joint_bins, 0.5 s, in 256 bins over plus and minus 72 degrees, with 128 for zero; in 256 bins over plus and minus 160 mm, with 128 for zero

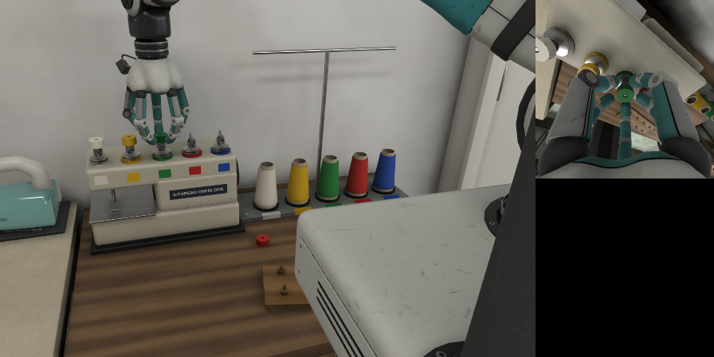R joints -27 54 61 0 66 136, 677 317 226, -1 0 -100, -32 -95 0, 36, tips 0 -26 146, 24 -9 146, 17 21 146, -13 22 146, -25 -7 146. Torso joints 748. Base. Camera -156 340 524, 86 -26 -44, -28 -96 2

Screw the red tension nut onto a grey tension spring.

123 103 165 127 116 86 59 128 128 128 128 129 128 128 128 128 128 128 128 128 128 128 128 128 128 128
